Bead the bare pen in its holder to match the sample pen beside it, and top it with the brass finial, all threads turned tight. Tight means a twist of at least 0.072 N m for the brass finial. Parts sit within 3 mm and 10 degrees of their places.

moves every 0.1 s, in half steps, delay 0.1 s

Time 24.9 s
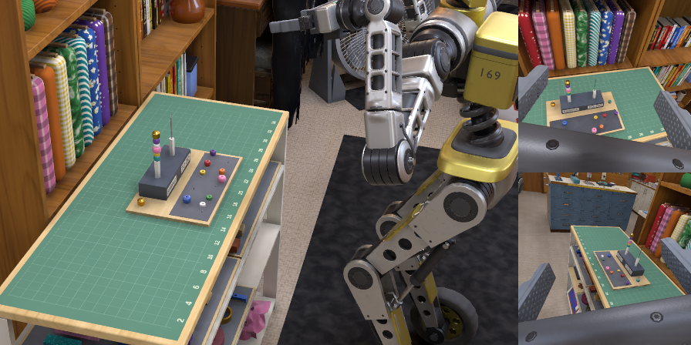C533 R566685747443509419423459550110e628745784 L517663643420535549555510583110e565704577

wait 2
L498500500
L494502499502500498500
L490504500505498497500
L488506500505498495500e495504503
L484508499507498493500e493506507
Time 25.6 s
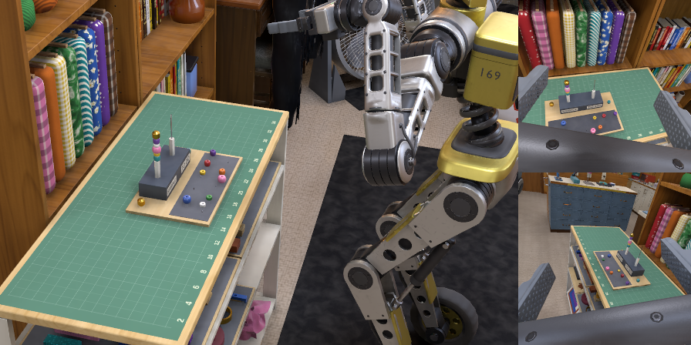C533 R566685747443509419423459550110e628745784 L516664643420535549555508583110e566705577

L480510500507496493500e493508505
L477512502508496491500e491508504
L473514501510496490500e491510506
L469518500512494490500e495512507
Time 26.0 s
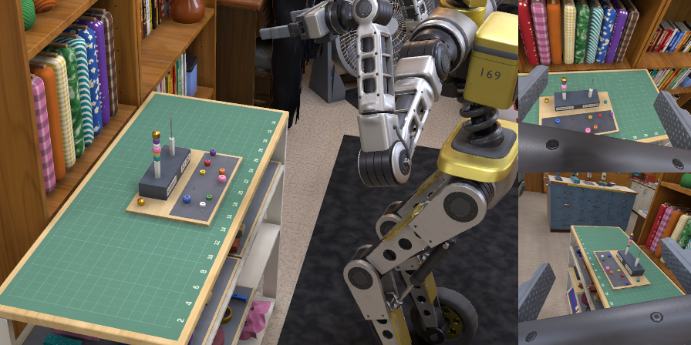C533 R566685747443509419423459550110e628745784 L512666643421537549553500585110e564706578

L467520504512494488500e490512508
L464524505510494488500e488512510
L462528507511494486500e488512508
L462532509513494484500e488514510
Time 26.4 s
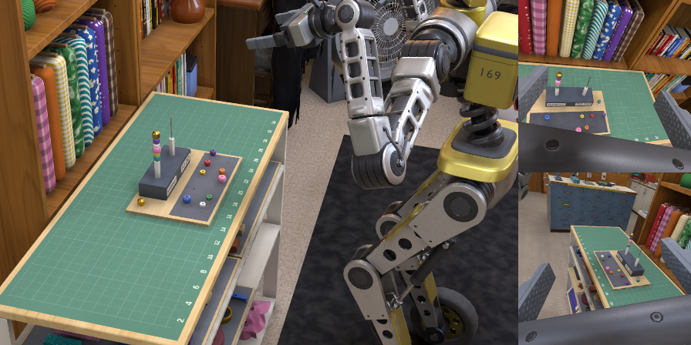C533 R566685747443509419423459550110e628745784 L504670644423540549549488586110e562709580

L459534513513494484500e485516513
L459540515511492484500e483516515
L458544518509492483500e483514513
L457548522509494483500e483514517
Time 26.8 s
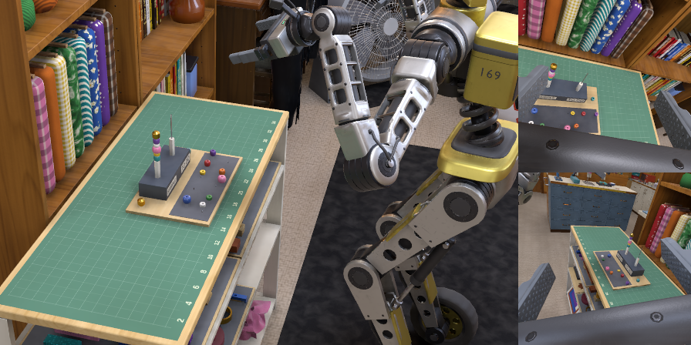C533 R566685747443509419423459550110e628745784 L495678647426545550542474587110e558712583

L459552525509494483500e482516519
L460556529507492483500e480516519
L463558534505492485500e478512520
L464560538503494484500e477512522
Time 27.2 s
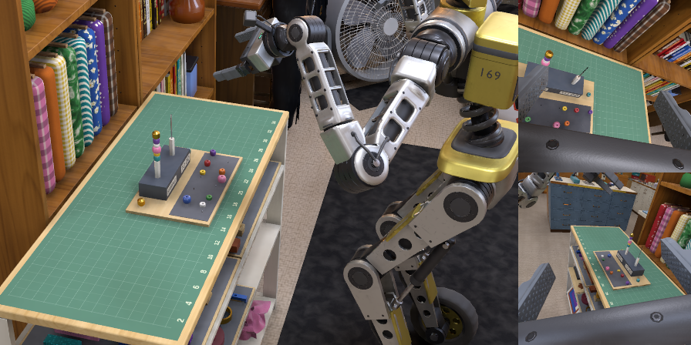C533 R566685747443509419423459550110e628745784 L487688652429551549535464587110e554715587

L468564541501494484500e477512522
L469566543501494486500e477510522
L473568544498494487500e477510522
L479568547496496487500e477508524
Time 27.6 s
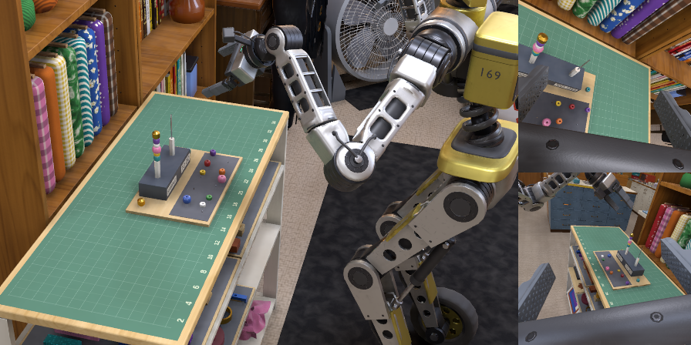C533 R566685747443509419423459550110e628745784 L479702660433558546525459588110e549717592

L483566548496496489500e477506524
L485566546493496493500e479506523
L487568546491498492500e477502522
L491566545491498494500e477498522
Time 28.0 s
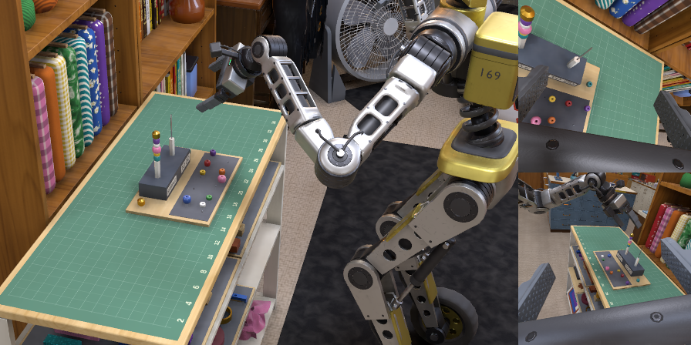C533 R566685747443509419423459550110e628745784 L474718671437566542518460590110e544718597

L494564542491498496500e479498523
L497560538488500498500e480498521
L500558535488500500500e480496521
L500556533487500502500e482496521
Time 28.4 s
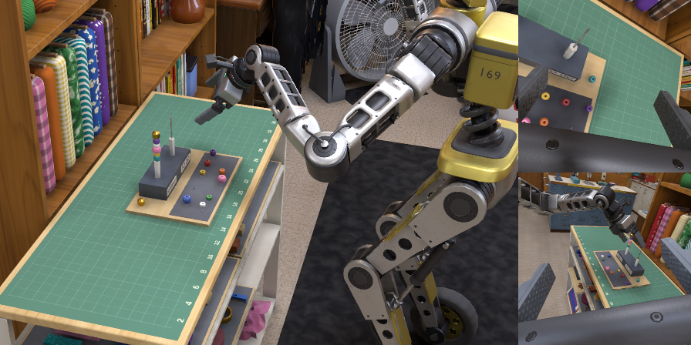C533 R566685747443509419423459550110e628745784 L472732681439571536516466593110e539718603

L501552529487502502500e482492519
L499548524487502502500e483492517
L500546520487502504500e484494517
L501542516487502506500e485492515
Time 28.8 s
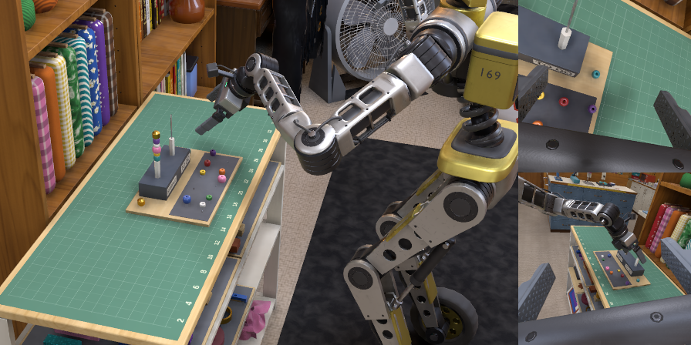C533 R566685747443509419423459550110e628745784 L472746688439574528517477596110e534717607

L501538514489502506500e485490513
L500534510489502506500e487490514
L500530508489504506500e490492512
L499528506491504504500e490492510
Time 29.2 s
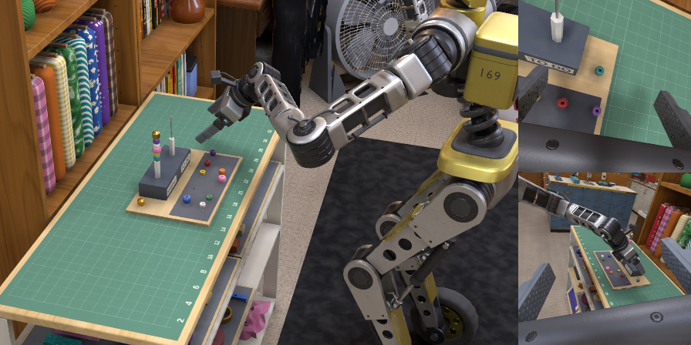C533 R566685747443509419423459550110e628745784 L472755691436573522519488597110e531715611

L499524504493502505500e490490508
L500520502493502505500e492492509
L500518502493502505500e495496507
L498514502493502505500e495496507
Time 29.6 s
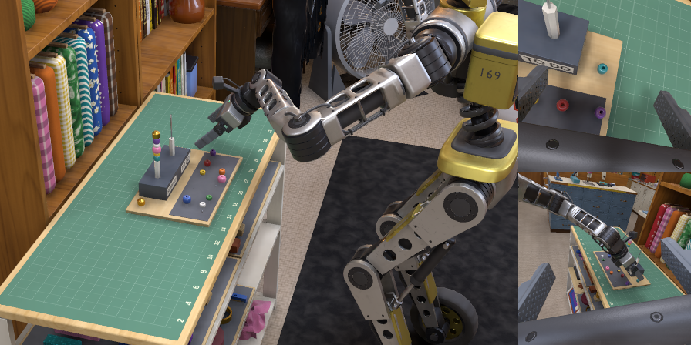C533 R566685747443509419423459550110e628745784 L472760692433572519521495598110e529713613

L500510500495502503500e495494505
L500508500498502502500e495494505
L498504500498502502500
L498502500
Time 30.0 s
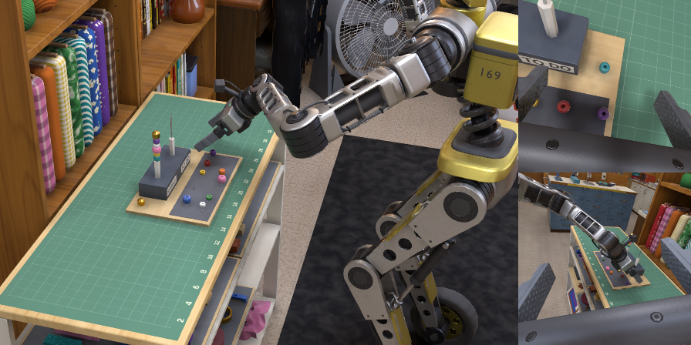C533 R566685747443509419423459550110e628745784 L472763692431571517523499597110e528712614

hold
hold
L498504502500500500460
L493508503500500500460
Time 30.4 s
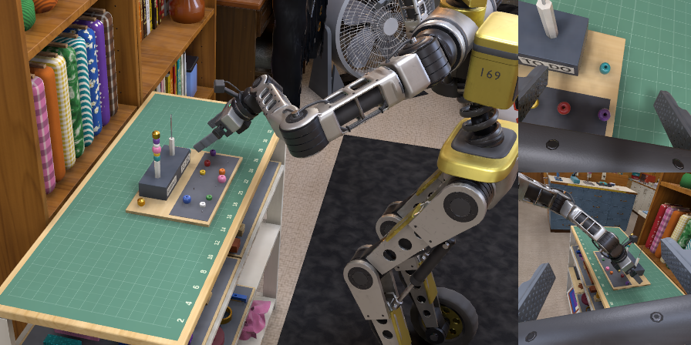C533 R566685747443509419423459550110e628745784 L471763692431571517524500597108e528712614

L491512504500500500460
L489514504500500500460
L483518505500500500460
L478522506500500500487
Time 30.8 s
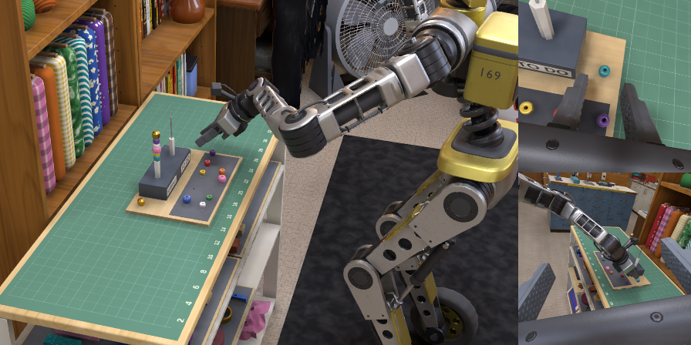C533 R566685747443509419423459550110e628745784 L470765693431571517523500597035e528713616

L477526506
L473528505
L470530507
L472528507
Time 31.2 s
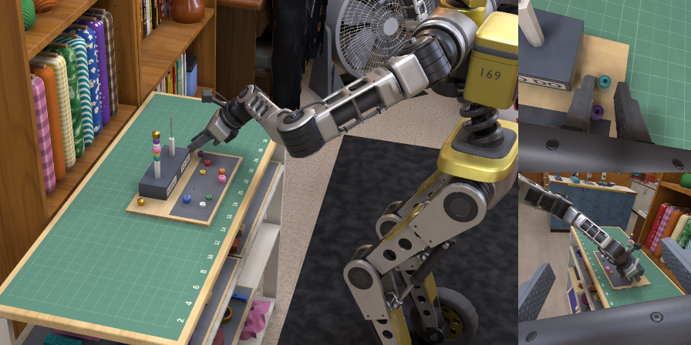C533 R566685747443509419423459550110e628745784 L464771694431571517523500597022e527715620

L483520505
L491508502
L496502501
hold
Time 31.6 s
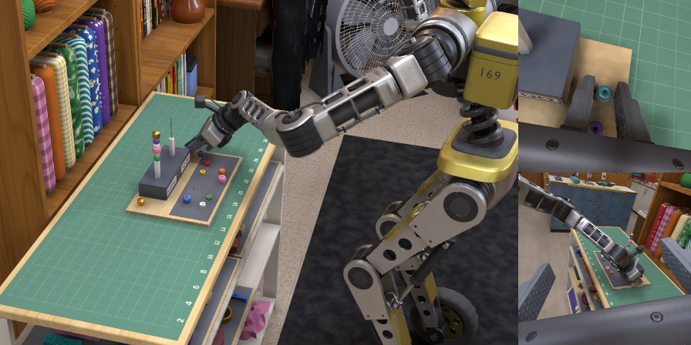C533 R566685747443509419423459550110e628745784 L460775695431571517523500597022e527717623

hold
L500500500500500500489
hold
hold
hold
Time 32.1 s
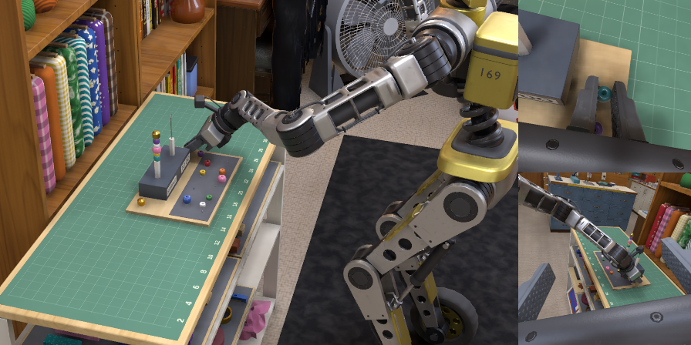C533 R566685747443509419423459550110e628745784 L460775696431571517523500597015e527717623

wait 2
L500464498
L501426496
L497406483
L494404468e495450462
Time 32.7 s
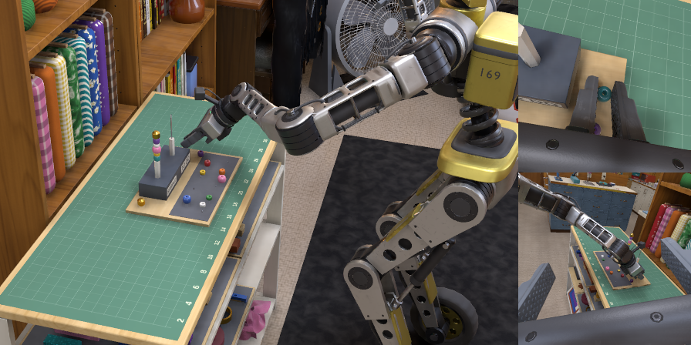C533 R566685747443509419423459550110e628745784 L460767695431571517523500597015e526714621

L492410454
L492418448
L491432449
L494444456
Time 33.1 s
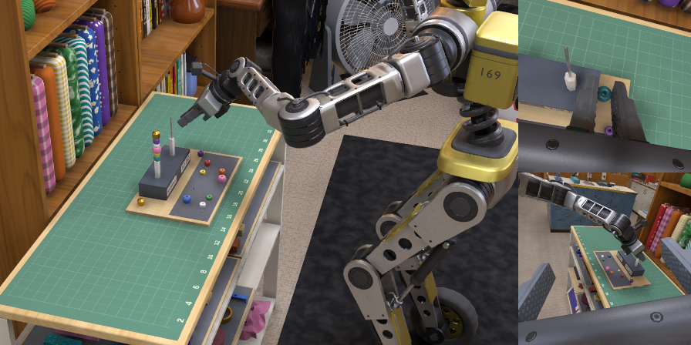C533 R566685747443509419423459550110e628745784 L458747686431571517524500597015e527704611

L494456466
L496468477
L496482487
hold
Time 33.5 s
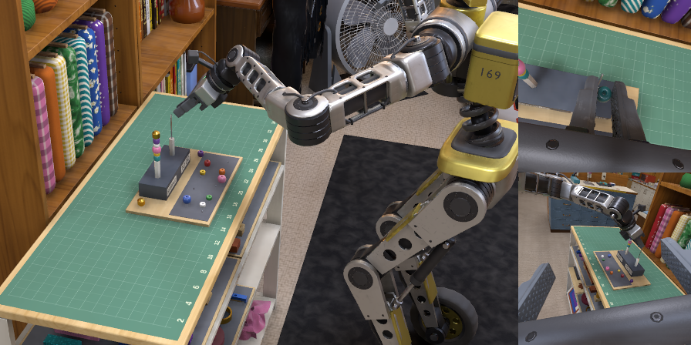C533 R566685747443509419423459550110e628745784 L457738679431571517524500597015e529699605

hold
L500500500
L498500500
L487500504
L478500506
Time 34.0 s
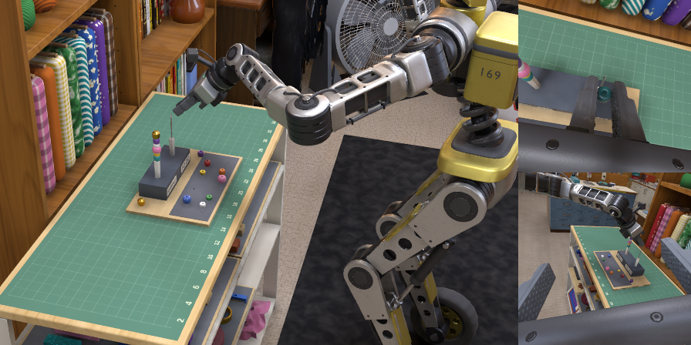C533 R566685747443509419423459550110e628745784 L457736678431571517523500597015e529699605

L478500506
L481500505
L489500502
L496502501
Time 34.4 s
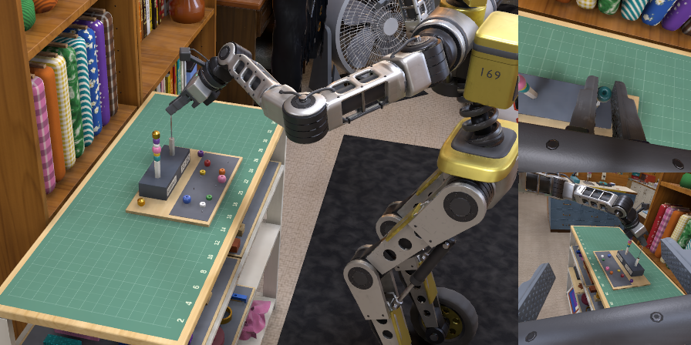C533 R566685747443509419423459550110e628745784 L452736679431571517523500597015e527699608

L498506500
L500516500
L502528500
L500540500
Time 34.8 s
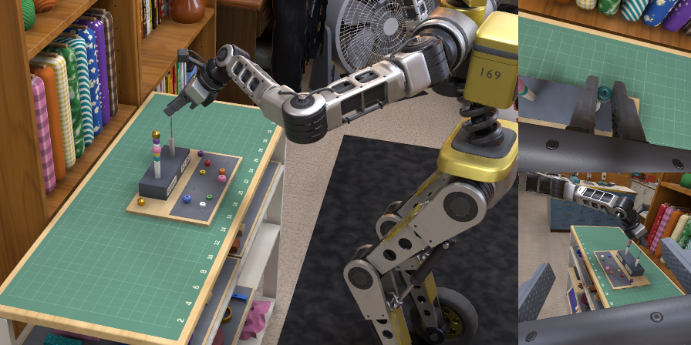C533 R566685747443509419423459550110e628745784 L452737679431571517524500597015e527700608

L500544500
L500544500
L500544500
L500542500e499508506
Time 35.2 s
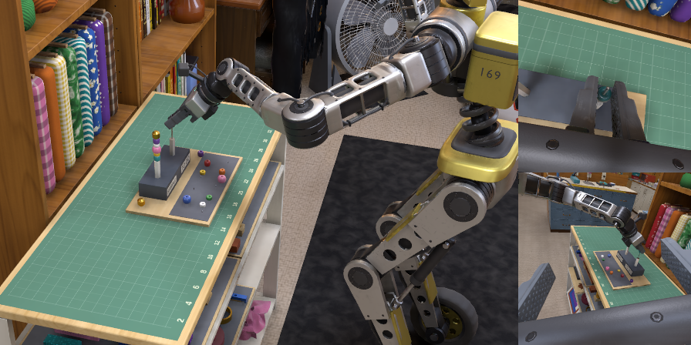C533 R566685747443509419423459550110e628745784 L452747679431571517523500597015e528703609

L500528500
L500512500500500500510
L502506500
hold
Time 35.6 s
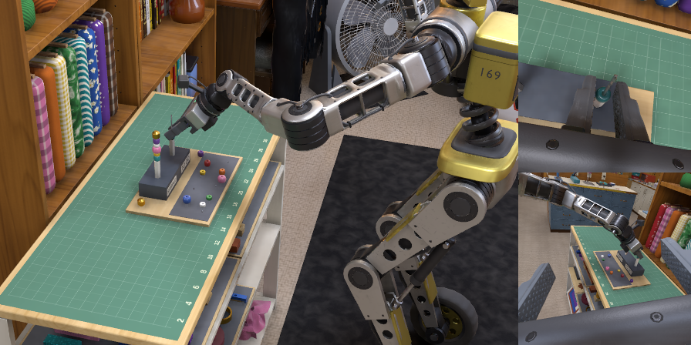C533 R566685747443509419423459550110e628745784 L452754679431571517523500597019e528705609

hold
hold
L523482494500508500500
L547472489500518502500
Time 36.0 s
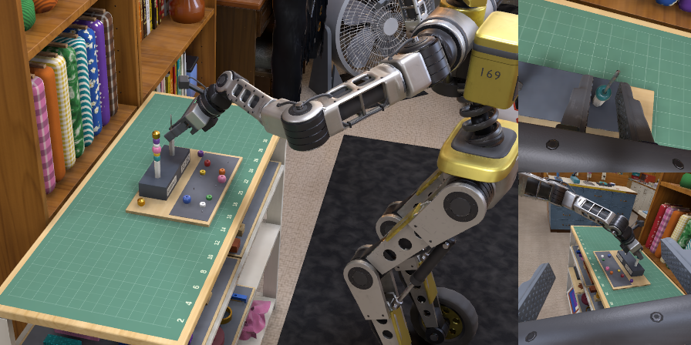C533 R566685747443509419423459550110e628745784 L452754679431571517523500597025e528705609

L557500478501524504500
L559540470503528505496
L553558469503528505500
L548556474504528503500
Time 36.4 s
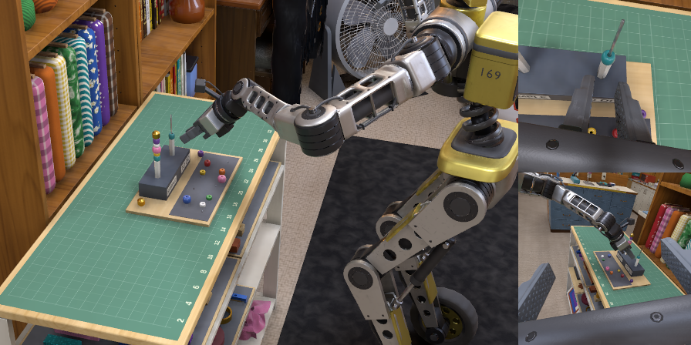C533 R566685747443509419423459550110e628745784 L462753675433569527537500593022e535701597

L541548479502530502500
L534542482501530504500
L529532485503528505500
L522524490503526505500
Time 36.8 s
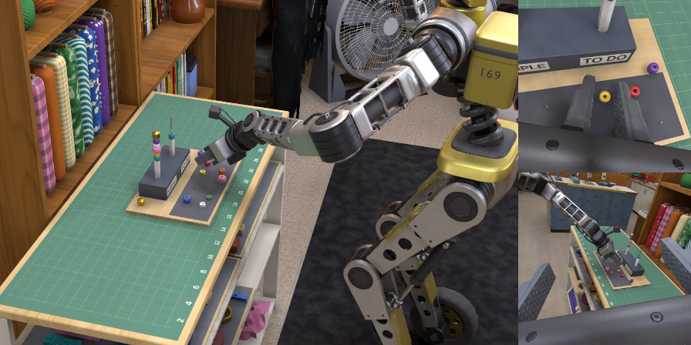C533 R566685747443509419423459550110e628745784 L473766669439566544559500581021e542699590

L511512496502516502500
L502504498500506500500
L500500500
hold
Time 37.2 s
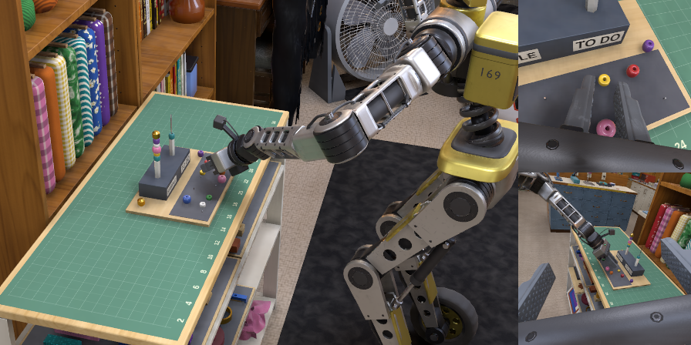C533 R566685747443509419423459550110e628745784 L476769668444564553569500573021e543698588

L500502502
L492512511
L484524519
L482526519
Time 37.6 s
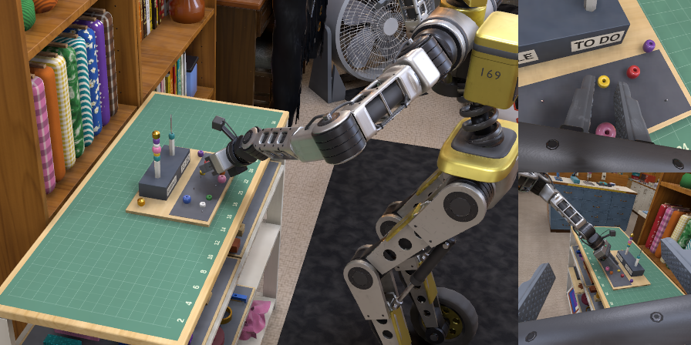C533 R566685747443509419423459550110e628745784 L474771670445564553569500572021e543699589

L483520515
L488512510
L495506505
hold
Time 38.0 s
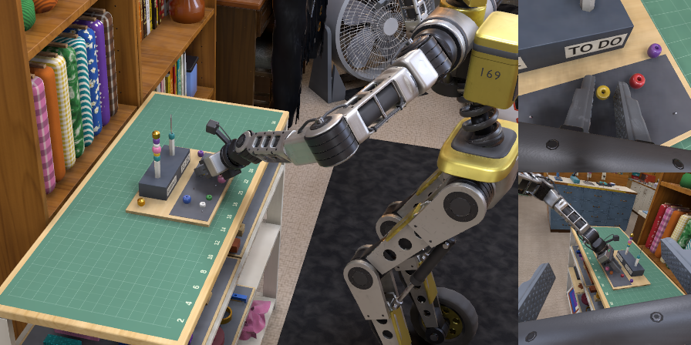C533 R566685747443509419423459550110e628745784 L471775673445564553569500572021e540704593

hold
hold
L500500500500500500489
hold
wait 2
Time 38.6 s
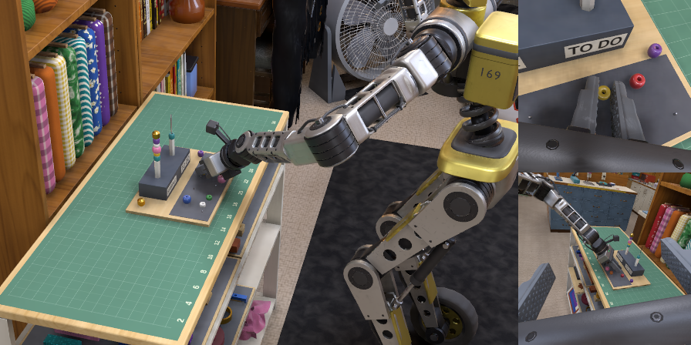C533 R566685747443509419423459550110e628745784 L471775673445564553569500572014e540704593

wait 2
L498464500
L496428501
L487410504
L475406505
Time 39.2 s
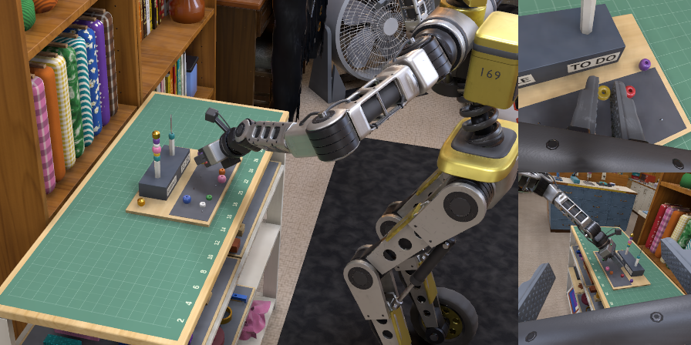C533 R566685747443509419423459550110e628745784 L471765673444564553569500573014e540700592

L462410507e489464502
L455418510
L456430508
L462442507
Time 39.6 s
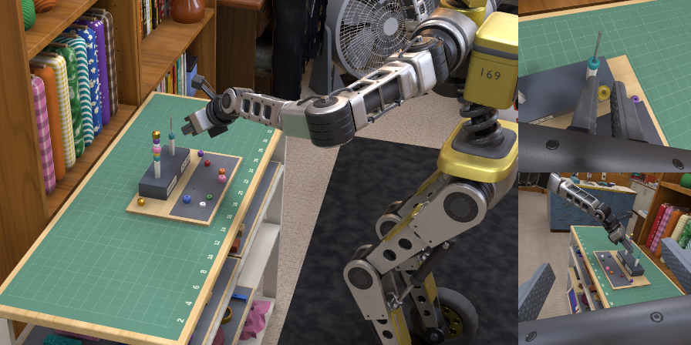C533 R566685747443509419423459550110e628745784 L462745675445564553569500572014e538692592

L469454504
L477466504
L489484504
hold
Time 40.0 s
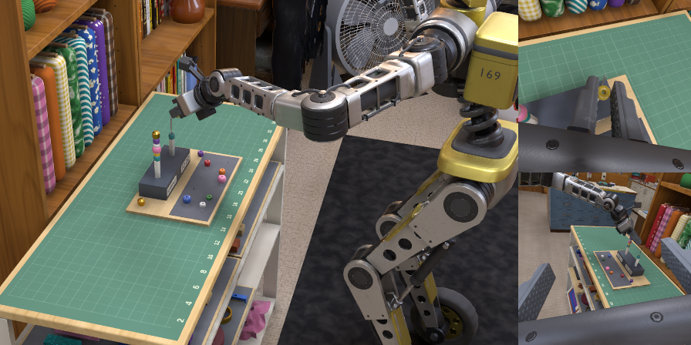C533 R566685747443509419423459550110e628745784 L456736676445564553569500572014e536691594

hold
hold
L491500506
L483498515
L483498517
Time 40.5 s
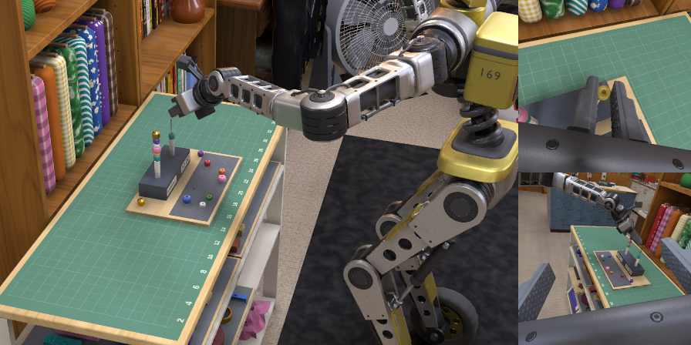C533 R566685747443509419423459550110e628745784 L455736676445564553569500572014e535691595

L487500514
L493504507
L498506502
L500510500
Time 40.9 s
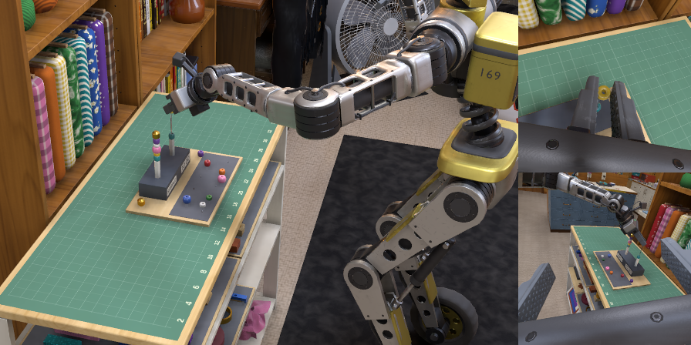C533 R566685747443509419423459550110e628745784 L452736679445564553569500572014e532692598

L500516500
L500532500
L500546500
L500550500
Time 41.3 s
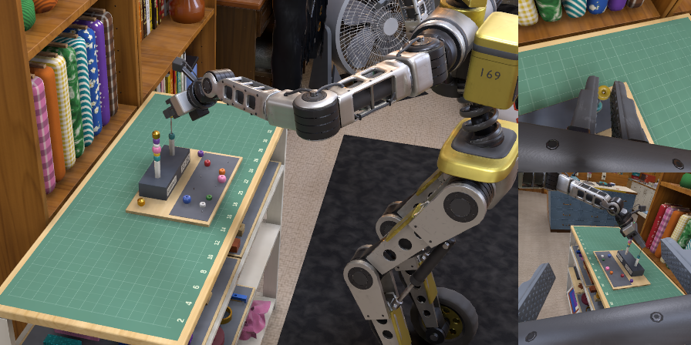C533 R566685747443509419423459550110e628745784 L452741679445564553569500572014e532693599

L500548500
L500532498
L500516500500500500510
hold
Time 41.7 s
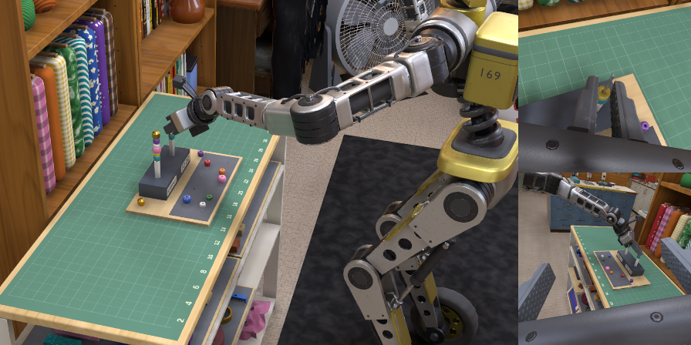C533 R566685747443509419423459550110e628745784 L452750679445564553569500572014e531696600

hold
hold
hold
L500500500
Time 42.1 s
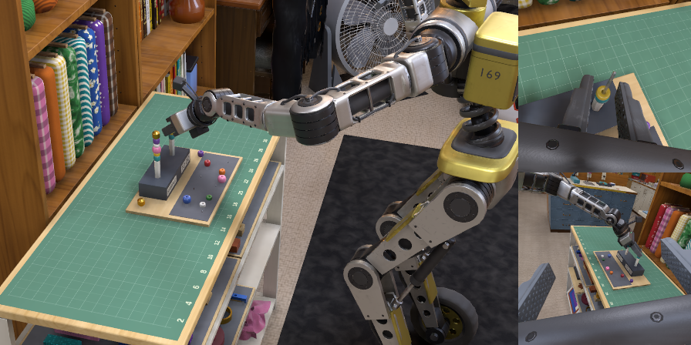C533 R566685747443509419423459550110e628745784 L452751679445564553569500572024e531696600

hold
hold
L521484484500502500500
L543474467498504500500
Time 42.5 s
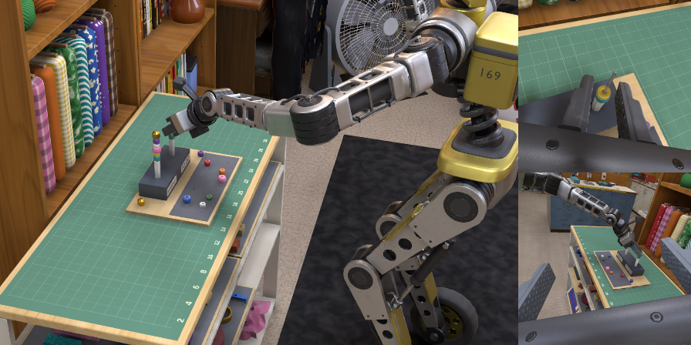C533 R566685747443509419423459550110e628745784 L452751679445564553569500572024e531696600

L557498458498506500500
L566532462500508498500
L570550464500508498500
L569554466498508498503
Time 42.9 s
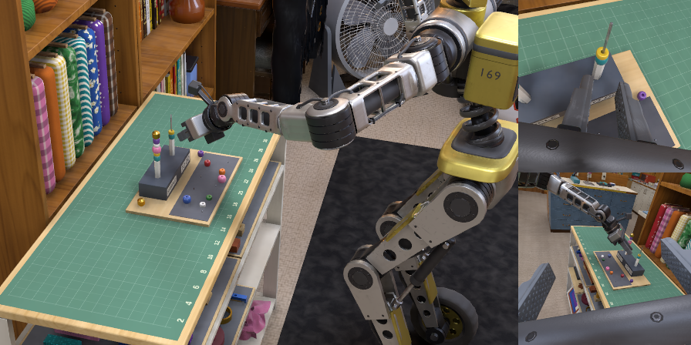C533 R566685747443509419423459550110e628745784 L464751671447565555572500569024e540693591

L567552468498508498500
L560548471498510500500
L552542475498510500500
L544534480500508498500
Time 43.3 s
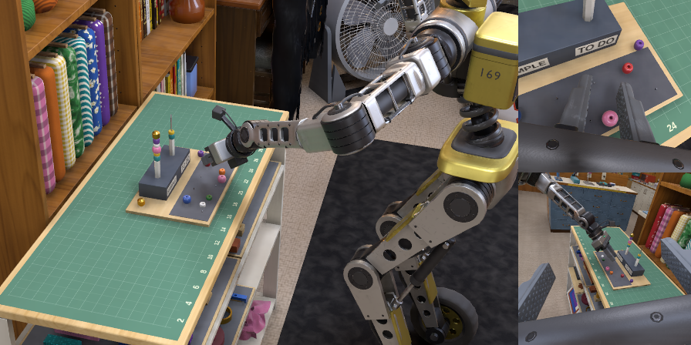C533 R566685747443509419423459550110e628745784 L479762664451566557576501565027e547691584

L536528484500508498500
L525520488498506500500
L513512494498504500500
hold
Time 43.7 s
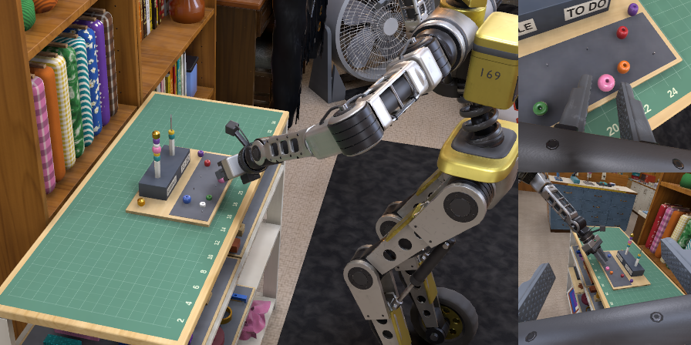C533 R566685747443509419423459550110e628745784 L486768660455567559580500560027e549690582

L500500500
hold
L500502502
L493512513
